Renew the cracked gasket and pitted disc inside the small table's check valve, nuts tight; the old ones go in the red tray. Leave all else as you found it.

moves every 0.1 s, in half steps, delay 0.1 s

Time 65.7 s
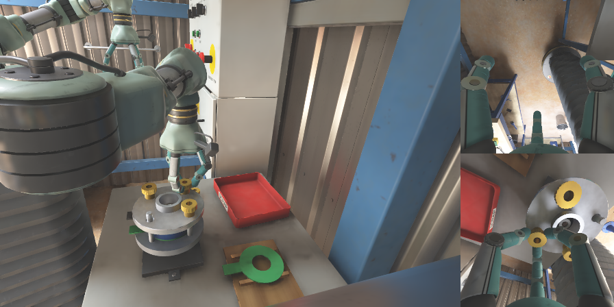C526 R479576367500600500408500462025t500479646i518511646m482510646e464518298 L408533487500600500571500429142t500582647i571459647m429459647e345484517

R498494500500338500500
R498496500500336500500
R498496500500336500500e503474503 Le504504499
R496496501500338500500
R498496500500338500500i485488491
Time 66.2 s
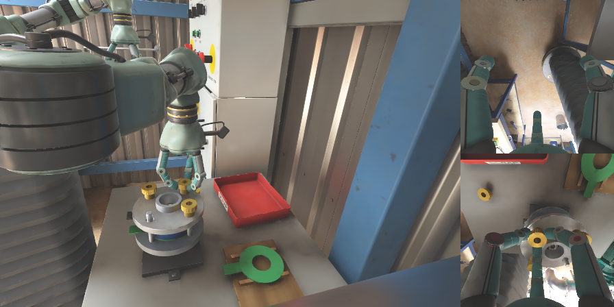C526 R479576367500600500495500400025t500480646i517511646m482510646e464514298 L408533487500600500571500429142t500582647i571459647m429459647e345484517

R498496500500338500500
R498496500500338500500
R498496500500338500500
R498496500500338500500
R498496500500338500500
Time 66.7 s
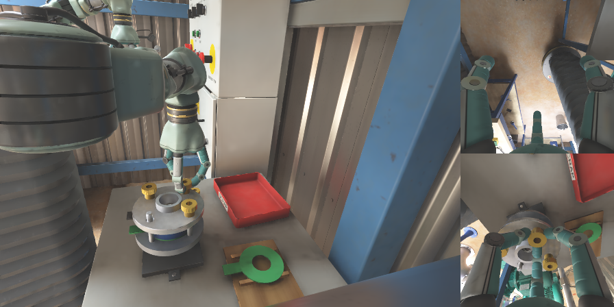C526 R479576367500600500588500452025t500479646i518511646m482510646e464510298 L408533487500600500571500429142t500582647i571459647m429459647e345484517

R498496500500338500500
R498496500500348500500
R498496500500392500500
R498496500500440500500
hold
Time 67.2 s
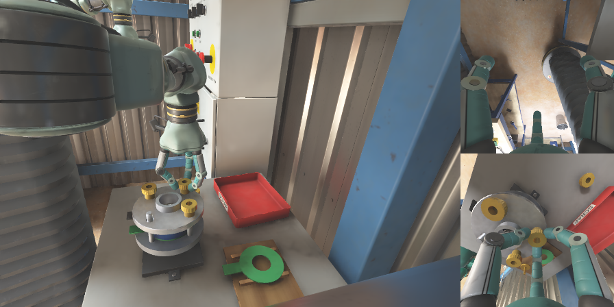C526 R479576367500600500589500546025t500479646i518511646m482510646e464507298 L408533487500600500571500429142t500582647i571459647m429459647e345484517

hold
R496496501500498500500
Rt500513494i486488492
Rt500507497i493494496m508496496
Rt500499500i500500501m500500501
R496496501500508500500t500498500i501501500m499501500
R498496500500522500500t500497500i502501500m498501500
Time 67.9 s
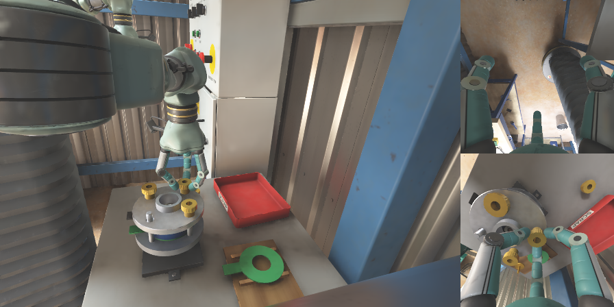C526 R479575367500600500586500551027t500478646i518511646m481510646e464507298 L408533487500600500571500429142t500582647i571459647m429459647e345484517

R498498500500556500500t500497499i503502499m497502499
R498498498500598500500t500498500
R498498498500632500500i502501500e503512503
R498498498500652500500t500499500
R498496498500660500500i502501501m499501501
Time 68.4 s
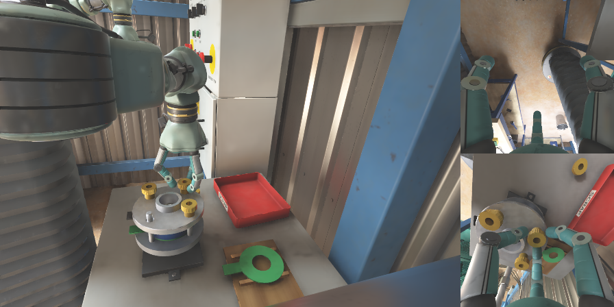C526 R479575367500600500600500509034t500474646i521513645m478513646e464508298 L408533487500600500571500429142t500582647i571459647m429459647e345484517

R498498498500662500500t500498501
R498498498500662500500
R498498500500662500500
R496498501500662500500i501500500
R498498500500662498500
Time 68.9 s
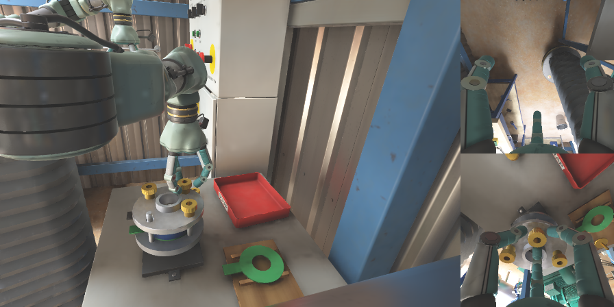C526 R479575367500600500552500415038t500472647i523514646m477513647e464512298 L408533487500600500571500429142t500582647i571459647m429459647e345484517

R498496498500662500500e503514503
R498496500500662500500
R498496500500662500500
R496496501498662500500
R496498501500662500500
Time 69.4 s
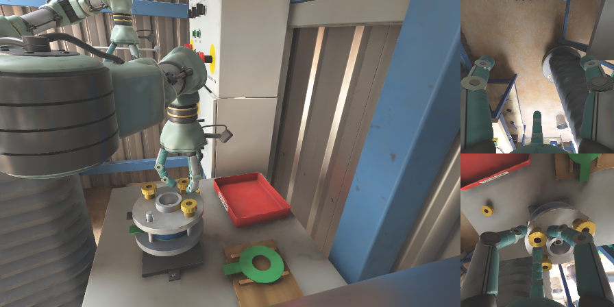C526 R479575367500600500446500416039t500472647i524514646m477513647e464515298 L408533487500600500571500429142t500582647i571459647m429459647e345484517

R498498498500662500500
R498498498500662500500
R498498498500662500500
R498498500500662500500
R498498500500662500500
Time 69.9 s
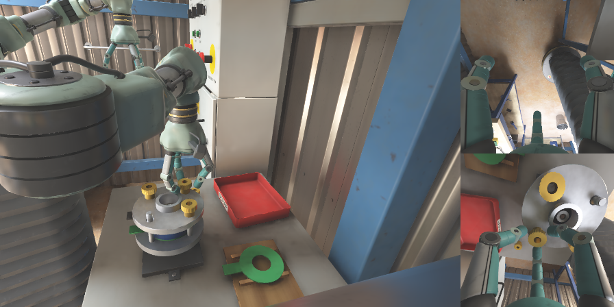C526 R479575367500600500401500512039t500472647i524514646m477513647e464520298 L408533487500600500571500429142t500582647i571459647m429459647e345484517

R498496500498662500500
R498496500498662500500e504516507
R496496501500662500500
R496498501500662500500
R496498499500630500500
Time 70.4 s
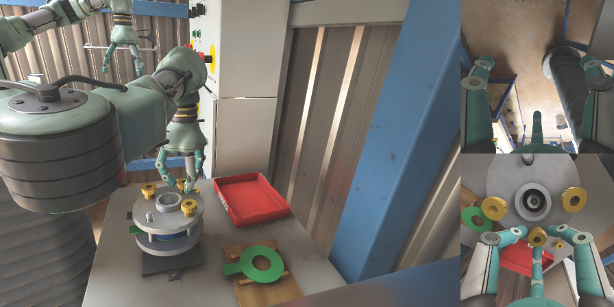C526 R479575367500600500468500595039t500472647i524514646m477513647e464524298 L408533487500600500571500429142t500582647i571459647m429459647e345485517

R498498498500582500500
hold
R498498500500514500500
hold
Rt500500499
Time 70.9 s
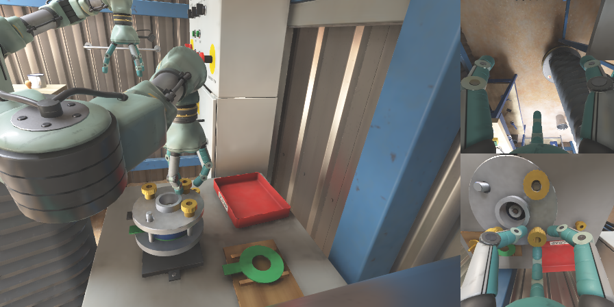C526 R479575367500600500526500597038t500473647i524514646m477513647e464526299 L408533487500600500571500429142t500582647i571459647m429459647e345485516

hold
Rt500506500i496498500m505497500
R498498498500498500500t500504500
R498496498500494500500t500504500i496498500m505497500
R498496498500484500500t500501500i496498500m504497500
R498496500500464500500i496498500m501500499
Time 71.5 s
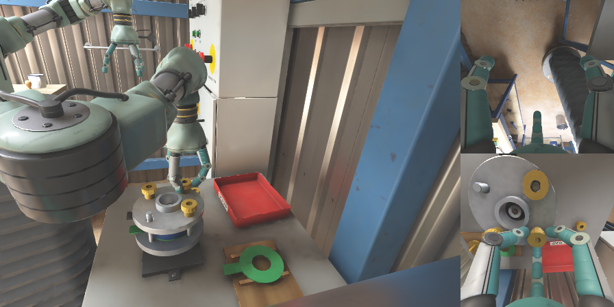C526 R479575367500600500525500597031t500476647i520512646m480511647e464526299 L408533487500600500571500429142t500582647i571459647m429459647e345485516

R498498500500424500500i499499500m503498499
R498498500500384500500t500507497i493495496m510495495
R498496498502358500500t500512495i488491493m516492493
R496496499502344500500t500512495i487491493m515492493
R496494499502340500500t500510496i489492494m514494494
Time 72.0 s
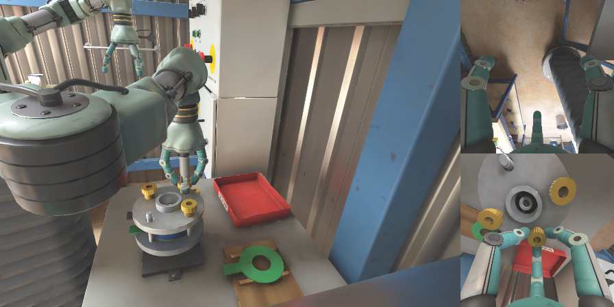C526 R479576367499600500471500596026t500478646i518511646m482509646e464524298 L408533487500600500571500429142t500582647i571459647m429459647e345485516

R496494499500338498500
R498494500500338498500t500511496i487490493m516493493
R498496500500338500500t500512495i485489492m517491491
R498496500500338500500t500514494i483488490m519490490
R498494498500338500500
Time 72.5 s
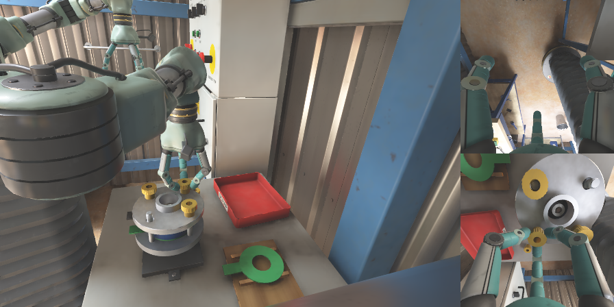C526 R479575367500600500401500516025t500479646i518511646m483510646e464519298 L408533487500600500571500429142t500582647i571459647m429459647e344485516

R498494498500338500500m518491490
R498494500500338500500
R500494500500338500500
R498494500502338500500
R498494500502338500500
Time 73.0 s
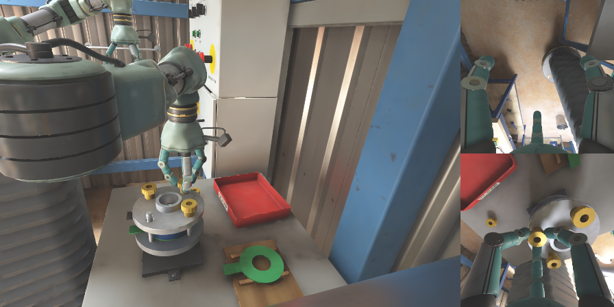C526 R479575367500600500442499418025t500479646i518511646m483510646e464516298 L408533487500600500571500429142t500582647i571459647m429459647e345485516

R498494500502338500500e501474504
R498494500500338500500
R498494502500338500500
R498494502500336500500
R498494502500336500500
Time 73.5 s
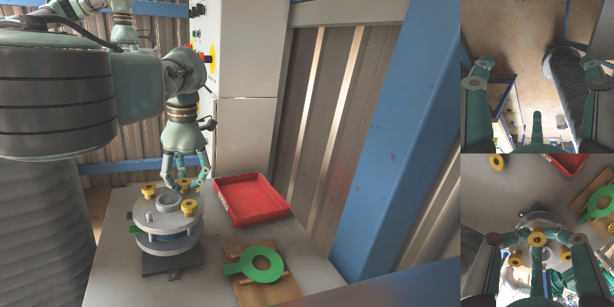C526 R479575366500600500549500413025t500479646i518511646m483510646e464511298 L408533487500600500571500429142t500582647i571459647m429459647e345484517

R498494502502336500500
R497494503502338500500
R497494503500338500500
R496494501500350500500
R496494501500392500500i484487490m519491490
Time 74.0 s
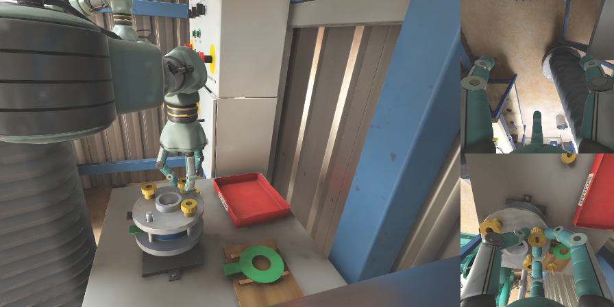C526 R479575367500600500600500506025t500479646i518511646m483510646e464508298 L408533487500600500571500429142t500582647i571459647m429459647e345484517

R496494501500440500500
Rt500509496i490490494m513495494
Rt500511495i487490493m515493493
Rt500509496i489491494m513494494
Rt500511495i488490493m514493493
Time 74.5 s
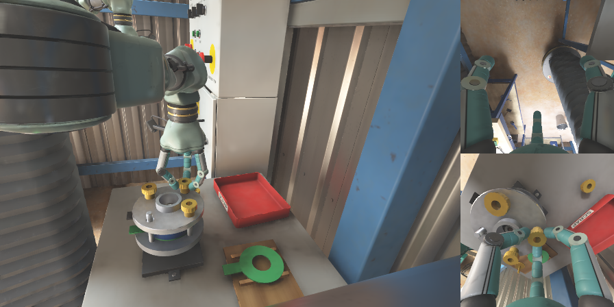C526 R479575367500600500586500551025t500479646i518510646m483510646e464506298 L408533487500600500571500429142t500582647i571459647m429459647e345484517

Rt500505498i494495497m507497497
Rt500499500i501500500m500501500
R496494501500508500500t500498500i501501500m499501500
R496496501500522500500t500497500i502501500m498501500
R496496501500556500500t500496500i503502500m497501500
R498498500500598500500t500497500
R498498498500632500500t500499500i502501500m498501499
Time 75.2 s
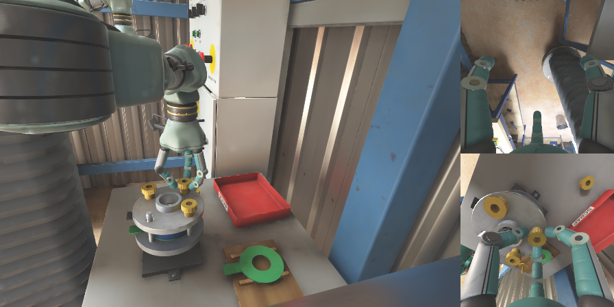C526 R479575367500600500591500541032t500475646i521512646m480512647e464507298 L408533487500600500571500429142t500582647i571459647m429459647e344484517

R498498498500652500500e502514502
R498498498500658500500i501500500m498502500
R498498500500662498500t500499500
R498498500500662498500i501501500
R498498500500662500500m499500500
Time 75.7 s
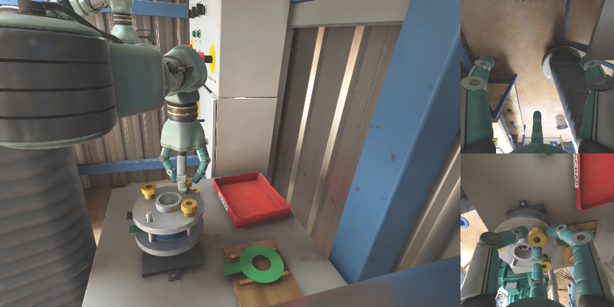C526 R479575367500600500584500446037t500474646i523513646m477514647e464510298 L408533487500600500571500429142t500582647i571459647m429459647e345484517

R498496498500662500500
R498496498500662500500
R498496498500662500500
R496498501500662500500e503516503
R496498501500662500500
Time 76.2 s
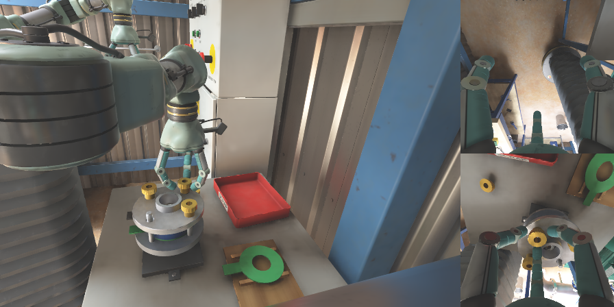C526 R479575367500600500488500401038t500473646i524514646m476514647e464514298 L408533487500600500571500429142t500582647i571459647m429459647e345484517

R498498500500662500500
R498496500500662500500
R498498498498662500500
R498498498498662500500
R496498501500662500500
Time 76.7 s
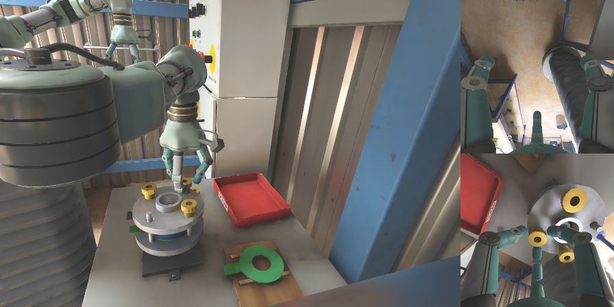C526 R479575367500600500405500468038t500473646i524514646m476514647e464517298 L408533487500600500571500429142t500582647i571459647m429459647e345484517

R498496500500662500500
R498496500500662500500
R498496500500662500500
R498498498500662500500
R498498498500662500500e502518510
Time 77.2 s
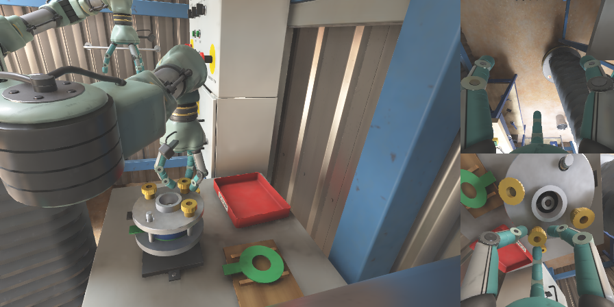C526 R479575367500600500430500571038t500473646i524514646m476514647e464522298 L408533487500600500571500429142t500582647i571459647m429459647e345484517

R496498499498662500500
R496498501498632500500
R496498501500584500500
R498498500
hold
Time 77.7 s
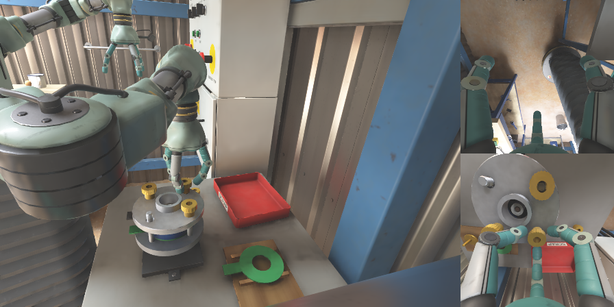C526 R479575367500600500520500598038t500473646i524514646m476514647e464526299 L408533487500600500571500429142t500582647i571459647m429459647e345485517

hold
hold
R498496500500498500500t500504500i496498500m504498500
R498496500500494500500
R498496500500484500500t500504500i496498500m504498500
R498498498500468500500t500504500i496497500m504497500
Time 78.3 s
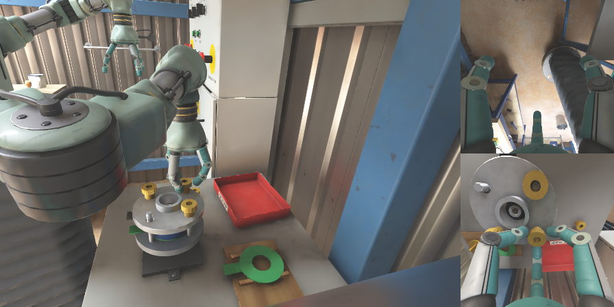C526 R479575367500600500525500597033t500476646i521513646m479512647e464526299 L408533487500600500571500429142t500582647i571459647m429459647e345485517

R498498498500428500500t500499500i496497500m504497500
R498498500500388500500t500503499i497498498m504498498
R498496500500358500500t500508497i490494495m511495495
R498496498500346500500t500514494i484490490m517491490
R498496498500340500500t500515493i483489490m518491490
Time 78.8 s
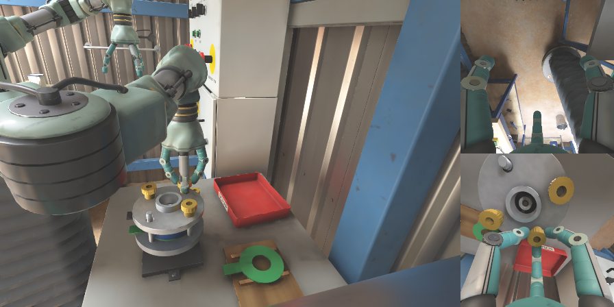C526 R479575367499600500473500596027t500477646i518511646m481510646e464524298 L408533487500600500571500429142t500582647i571459647m429459647e345485517

R496496499502338500500t500513494
R498494500502338500500
R498494500502338500500
R498494500500338500500
R498494500500338498500
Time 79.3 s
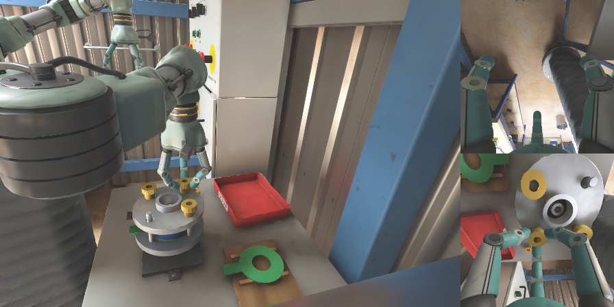C526 R479575367499600500402499518025t500479646i517512646m482509646e464519298 L408533487500600500571500429142t500582647i571459647m429459647e345485517

R498494500500338498500
R498496500502338500500
R498496500500338500500
R498494500500338500500
R498494500500338500500
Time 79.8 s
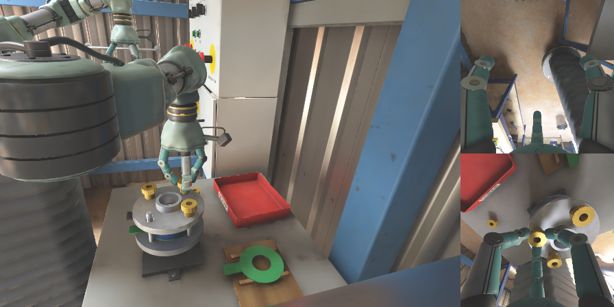C526 R479575367500600500441500419025t500479646i517512646m482509646e464515298 L408533487500600500571500429142t500582647i571459647m429459647e345485517

R498496500500338500500
R498496500500338500500e501472504
R498496500500338500500
R498494500500338500500
R498494500500338500500
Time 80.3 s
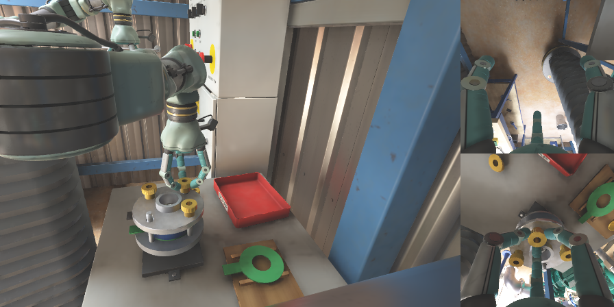C526 R479575367500600500547500412025t500479646i517512645m482509646e464511298 L408533487500600500571500429142t500582647i571459647m429459647e345485516

R498496500500336500500
R496496501500336500500
R496496501500338500500
R496494501500346500500t500513494i485488491m518492491
R496496501500388500500
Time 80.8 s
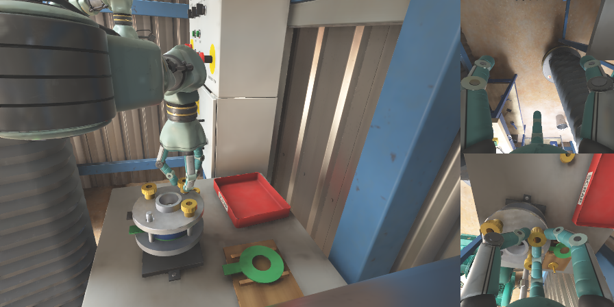C526 R479575367500600500600500504025t500479646i517512645m482509646e464507298 L408533487500600500571500429142t500582647i571459647m429459647e345485516

R496496501500436500500
R496496501
hold
hold
hold
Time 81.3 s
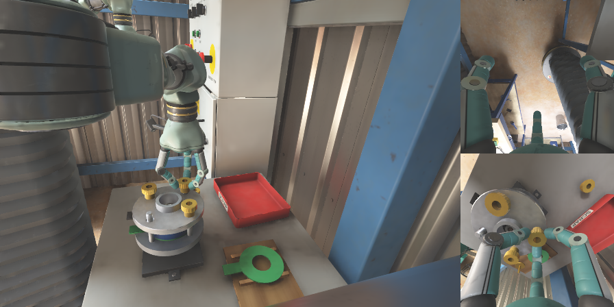C526 R479575367500600500586500551025t500479646i517511646m482510646e464506298 L408533487500600500571500429142t500582647i571459647m429459647e345485516

Rt500507497i492494496m509496496
R496496501500502500500t500501500i499500500m501500500
R496496501500514500500t500498500i501501500m499501500
R496496501500532500500t500497500i502501500m498501500
R498496500500570500500t500497500i503501500m498501500
R498498500500608500500
R498498498500638500500m499500499
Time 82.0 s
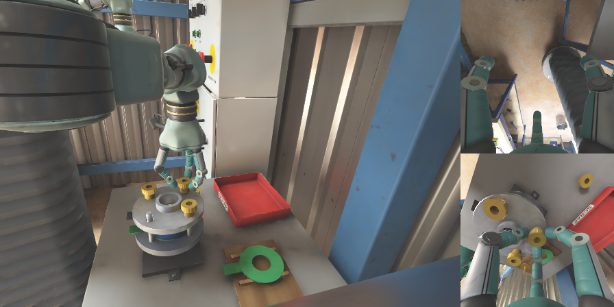C526 R479574367500600500593500537031t500476646i520513646m479512646e464506298 L408533487500600500571500429142t500582647i571459647m429459647e344485516

R498498498500650500500
R498496498500656500500m498501500
R498496500500656500500t500499500i501500500
R498496500500656500500i502500500e502510502
R498498500500656500500t500498500m499501500
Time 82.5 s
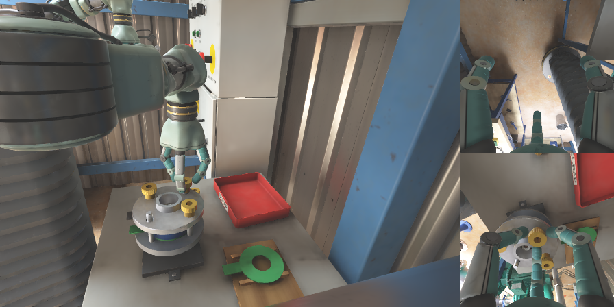C526 R479574367500600500581500442035t500475646i521513646m478512646e464510298 L408533487500600500571500429142t500582647i571459647m429459647e345485516

R498498498500656500500
R498498498500656500500m499501500
R496498499500656500500i501500500
R496498501500658500500
R498498500498658500500
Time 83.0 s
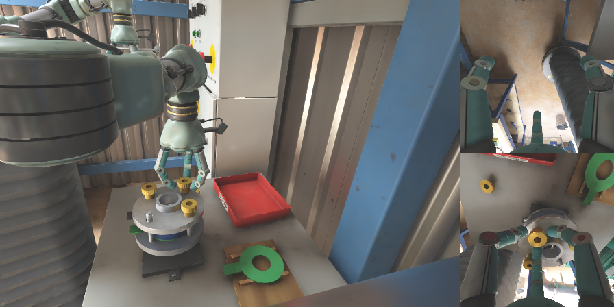C526 R479574367500600500487500401038t500473646i523513646m476513646e464513298 L408533487500600500571500429142t500582647i571459647m429459647e345484517

R498498500498658500500
R498498500498656500500
R498496500500656498500
R498496498500656498500
R498496498500656500500
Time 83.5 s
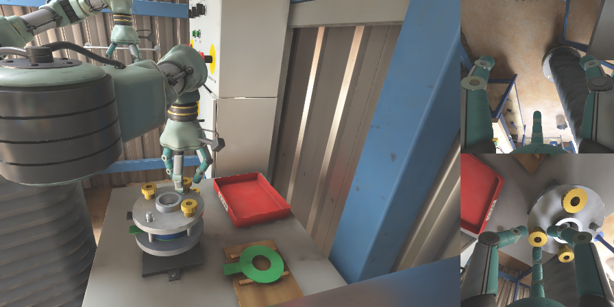C526 R479575367500600500406500466038t500473646i524513646m476514646e464517298 L408533487500600500571500429142t500582647i571459647m429459647e345484517

R496498499500656500500
R498498500500656500500
R498498500500656500500e501520506
R498498500500656500500
R498498500500656500500
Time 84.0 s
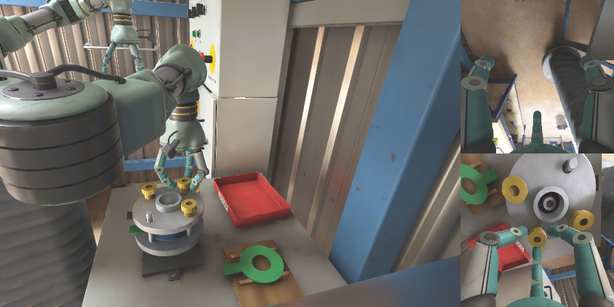C526 R479574367500600500426500567038t500473646i524513646m476514646e464522298 L408533487500600500571500429142t500582647i571459647m429459647e345484517

R496498499500658500500
R498498498500658500500
R496496501500648500500
R498498500500608500500
R498498500500562500500
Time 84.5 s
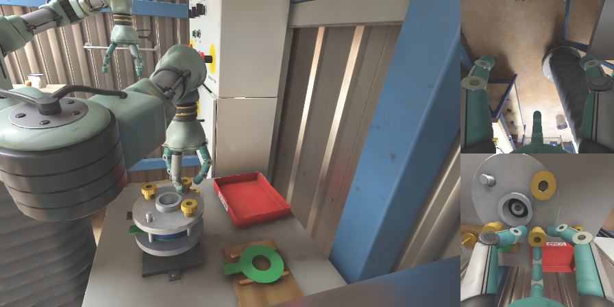C526 R479574367500600500524500597038t500473646i524513646m476514646e464526299 L408533487500600500571500429142t500582647i571459647m429459647e345484517

hold
hold
hold
hold
R498496498500498500500t500507500i496498500m504498500
R498496498500494500500t500509500
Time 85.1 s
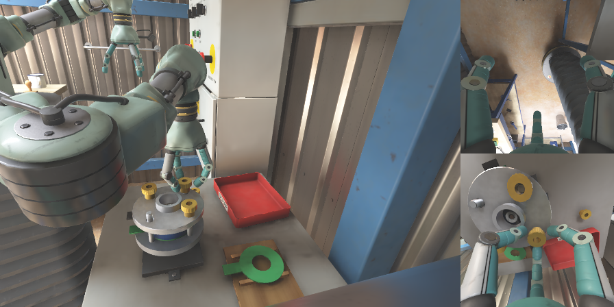C526 R479575367500600500549500587038t500473646i524513646m476514646e464528299 L408533487500600500571500429142t500582647i571459647m429459647e345484517

R498496498500484500500t500504500
R498496500500468500500t500499500i496498500m504498500
R498498500500430500500t500498500i496498500m504498500
R498498500500392500500
R498498500500362500500t500505498i497497498m504498498
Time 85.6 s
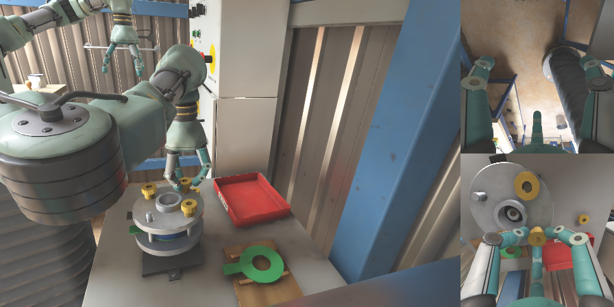C526 R479574367500600500534500594030t500476647i519512647m480511647e464527299 L408533487500600500571500429142t500582647i571459647m429459647e345484517

R496498499500348500500t500511496i491492495m510495495
R496496499500344500500t500515494i484490491m516491491
R496496499500342500500t500513495i485490492m515492492
R498496500500342500500t500513494i484489491m517491491
R498494500502342500500t500514494i484488490
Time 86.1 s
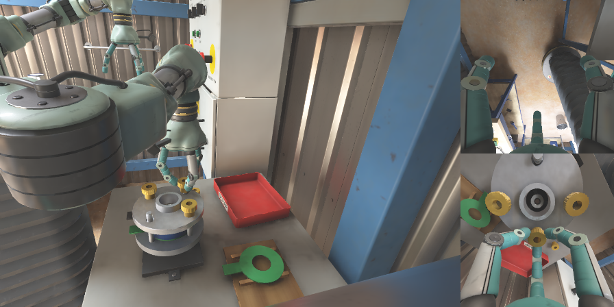C526 R479575367500600500439500579025t500479646i517512646m482510646e464522298 L408533487500600500571500429142t500582647i571459647m429459647e345484517

R498494500502342500500
R498496500502342500500
R498496500500342500500
R498494500500342500500
R498494500500342500500
